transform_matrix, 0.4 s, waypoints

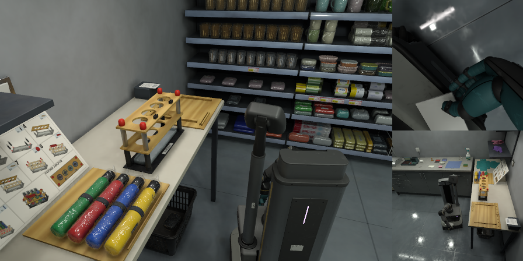R 287 14 250, -91 0 -42, 42 0 -91, 18, tips 13 24 104, 18 55 106, 3 54 105. Base. Camera -883 332 1524, 86 6 -51, 6 -100 -2
matrix: 0.001 0.421 -0.907 0.287 1.000 0.004 0.002 0.014 0.005 -0.907 -0.421 0.250; gripper: 0.018; thumb: 0.013 0.024 0.104; index: 0.018 0.055 0.106; middle: 0.003 0.054 0.105
base: 0.000 0.000 0.000

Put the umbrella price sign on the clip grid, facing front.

matrix: 0.364 0.251 -0.897 0.267 0.931 -0.096 0.351 -0.041 0.002 -0.963 -0.269 0.250; gripper: 0.050; thumb: 0.013 0.008 0.104; index: 0.018 0.071 0.106; middle: 0.003 0.071 0.105
